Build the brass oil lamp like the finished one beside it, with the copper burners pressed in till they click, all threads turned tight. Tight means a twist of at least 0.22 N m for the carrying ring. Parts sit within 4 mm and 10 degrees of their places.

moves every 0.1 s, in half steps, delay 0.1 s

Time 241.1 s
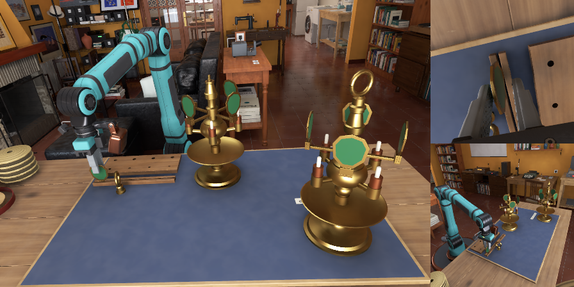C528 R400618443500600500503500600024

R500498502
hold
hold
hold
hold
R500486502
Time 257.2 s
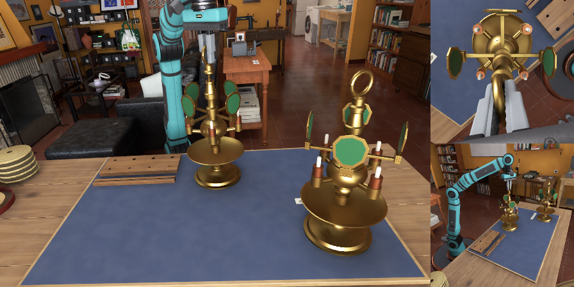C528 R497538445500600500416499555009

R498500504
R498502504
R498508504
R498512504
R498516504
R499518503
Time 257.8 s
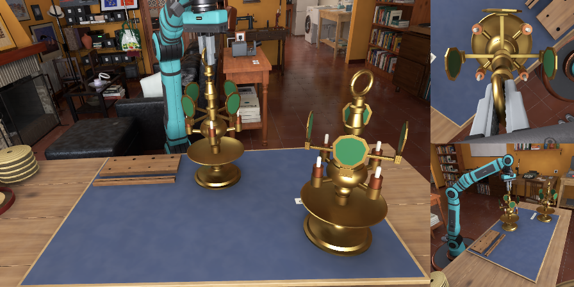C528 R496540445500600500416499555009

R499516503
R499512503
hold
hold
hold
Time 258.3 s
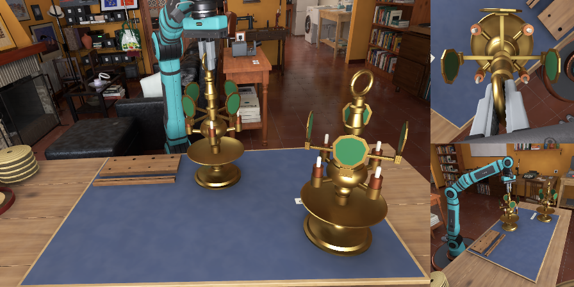C528 R496543445500600500416500555009

hold
R499498503500542500500
R499498503500584500500
R499498503500622500500
R500498503500640500500
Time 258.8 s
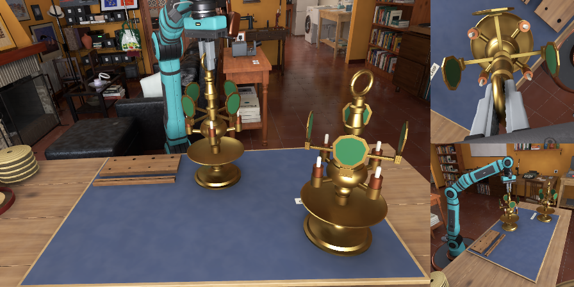C528 R496543445500600500430500571009

R500498503500646500500
R501498503500648500500
R499498502500648500500
R500498502500648500500
R500498502500648500500
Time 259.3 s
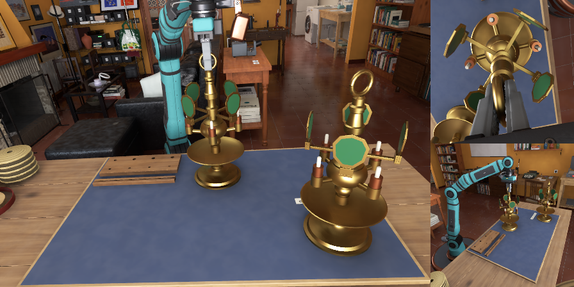C528 R496543445500600500515500599009

R499498502500650500500
R499498503500650500500
R500498503500650500500
R500498503500648500500
R501498503500648500500
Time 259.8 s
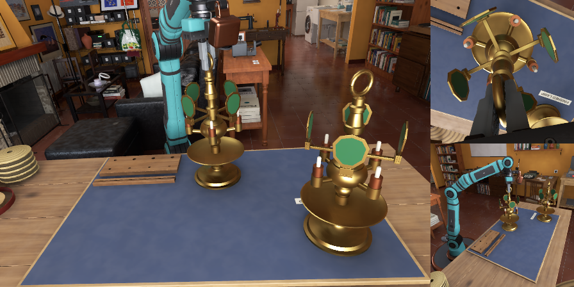C528 R496543445500600500589500545009

R500498504500648500500
R499498504500650500500
R500498504500650500500
R501498504500650500500
R501498502500648500500
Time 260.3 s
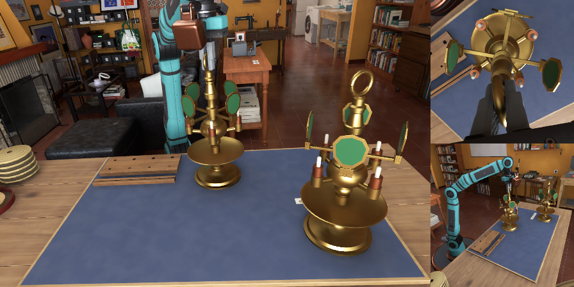C528 R496543445500600500588500453009

R499498503500648500500
R500498503500648500500
R500498503500650500500
R501498503500650500500
R500498502500642500500
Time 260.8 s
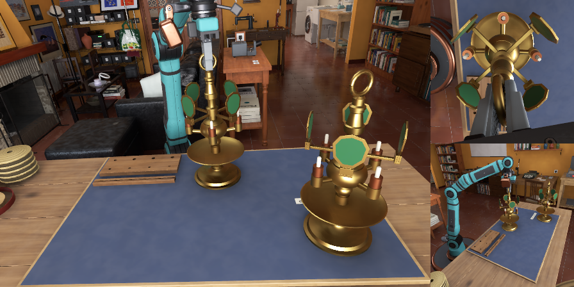C528 R496543445500600500514500401009

R500498502500606500500
R500496502500566500500
hold
hold
hold
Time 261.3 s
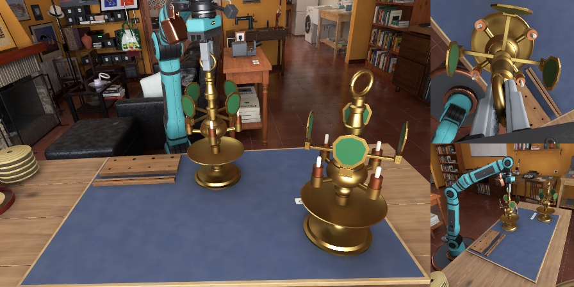C528 R496543445500600500459500409009

hold
R501498502500502500540
R501498502500494500540
R499498503500458500540
R498496505500412500523
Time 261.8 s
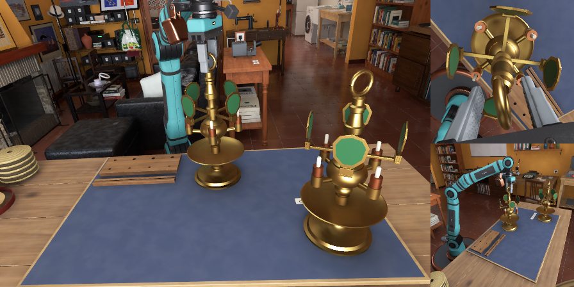C528 R497543445500600500459500409050

R498496505500376500500
R497496505500356500500
R498498502500350500500
R498498502500348500500
R497498503500348500500
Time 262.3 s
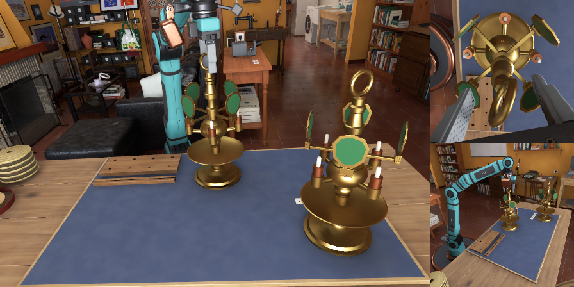C528 R497543445500600500536501407068

R498496504498348499500
R499496504498348499500
R498496504499348498500
R498498504500348500500
R497498503500348500460
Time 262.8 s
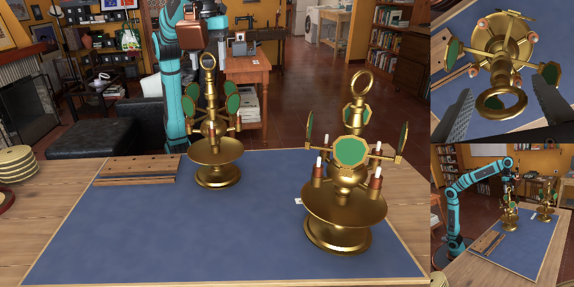C528 R497543445500600500597500478068

R498498502500348500460
R498496502500348500460
R499496504500348500464
R498496504500362500500
R499498504500434500500
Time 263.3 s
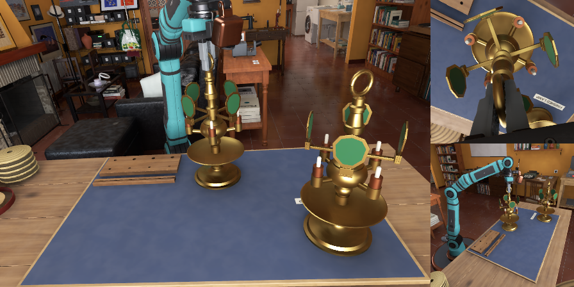C528 R496543445500600500573500569009

R500498503500520500500
R499498503500594500500
R500498503500632500500
R500498503500648500500
R499498504500652500500
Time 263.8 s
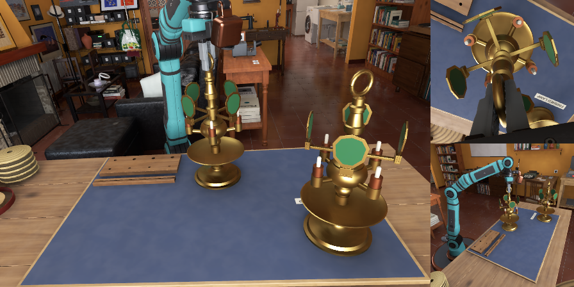C528 R496543445500600500586500552009

R500498504500654500500
R499498504500654500500
R500498504500654500500
R501498504500654500500
R501498504500656500500
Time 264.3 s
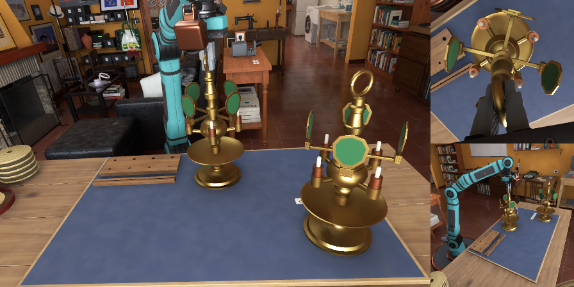C528 R496543445500600500595500467009

R499498503500656500500
R500498503500656500500
R500498503500654500500
R501498503500654500500
R501498502500648500500
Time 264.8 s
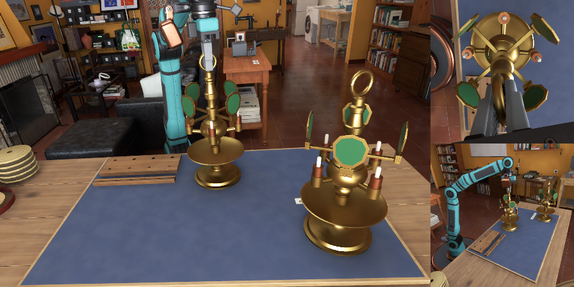C528 R496543445500600500516500401009

R500498502500612500500
hold
hold
hold
hold
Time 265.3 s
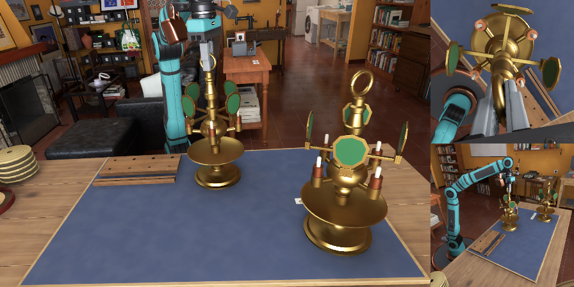C528 R496543445500600500460500408009

hold
R501498502500504500540
R501498502500496500540
R499498503500460500540
R498496505500414500525
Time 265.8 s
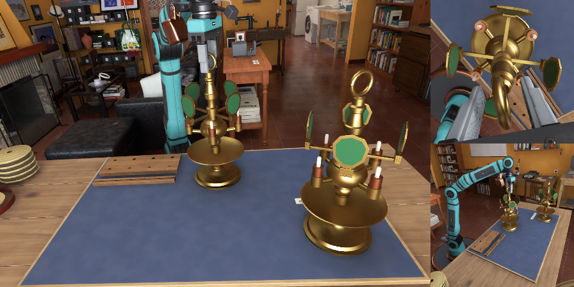C528 R497544445500600500459500409049

R498496505500376500500
R499496504500358500500
R498496502500350500500
R498498502500348500500
R497498503498348499500
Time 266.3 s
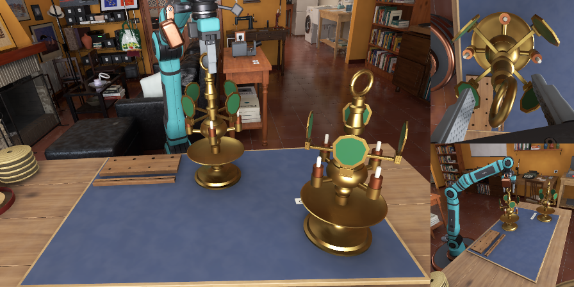C528 R497543445500600501536501407068

R498498504498348499500
R499496504498348499500
R498496504500348500500
R499498503500348500500
R499498503500348500460
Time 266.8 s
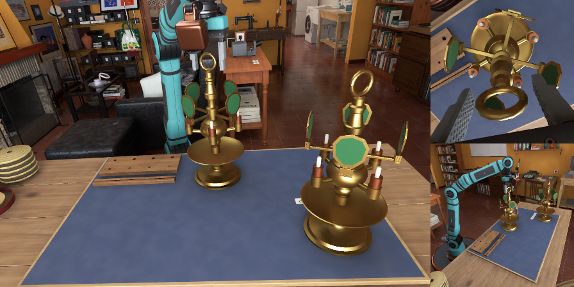C528 R497543445500600500597500478068

R498498502500348500460
R498496504500348500460
R499496504500348500466
R498496504500362500500
R499496504500434500500
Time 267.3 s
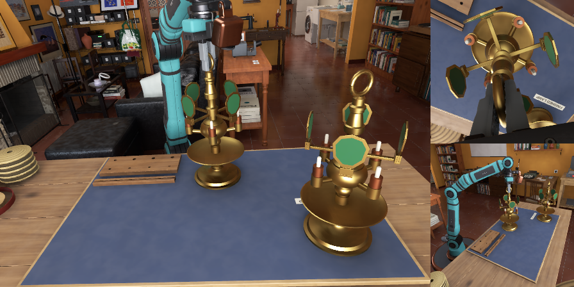C528 R496544445500600500573500568009

R498498504500520500500
R499498503500594500500
R500498503500632500500
R498498504500648500500
R499498504500652500500
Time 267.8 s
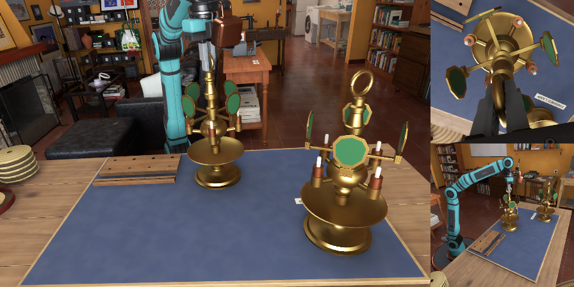C528 R496544445500600500585500552009

R500498504500654500500
R499498504500654500500
R500498504500656500500
R501498504500656500500
R501498504500656500500
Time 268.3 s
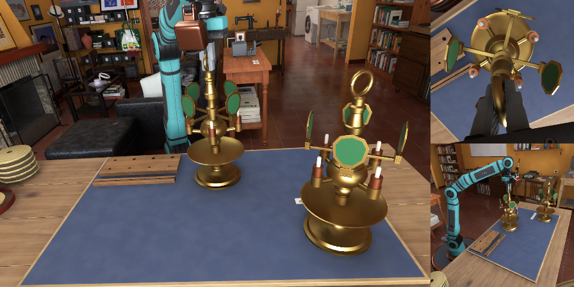C528 R496544445500600500591500458009

R500498504500654500500
R500498503500654500500
R500498503500654500500
R501498503500656500500
R501498502500648500500
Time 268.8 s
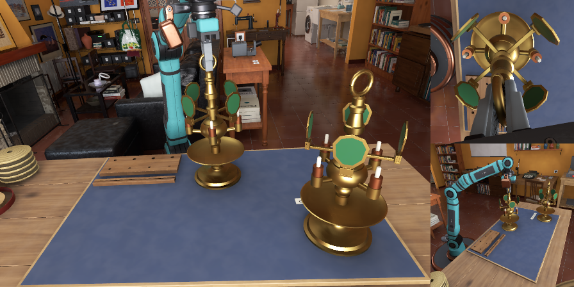C528 R496544445500600500516500401009

R502498502500612500500
R500498502500568500500
hold
hold
hold
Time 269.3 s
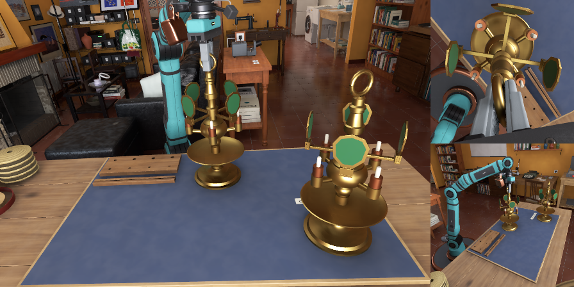C528 R496544445500600500460500408009

hold
R501496502500504500540
R501496502500498500540
R501496502500460500540
R497498503500414500532
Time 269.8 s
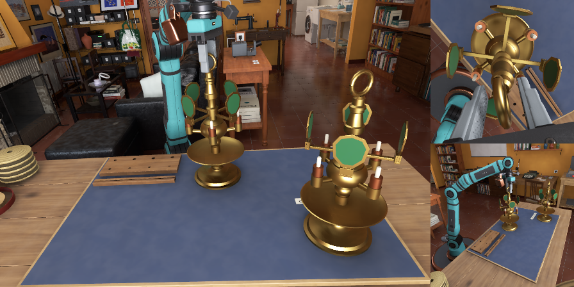C528 R497544445500600500459500409047

R498498505500376500500
R497498505500358500500
R498496504500350500500
R498496504498348500500
R499496502498348499500
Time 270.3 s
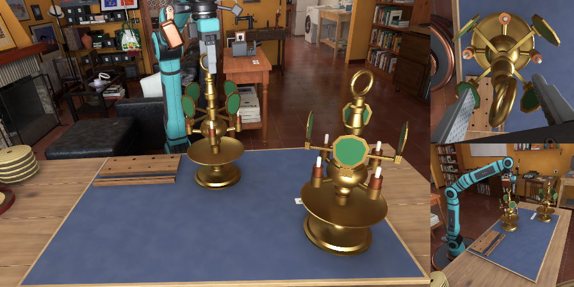C528 R496544445500600501536501407068

R498498504498348499500
R498498503500348500500
R498498504500348500500
R498498504500348500500
R499496503500348500460
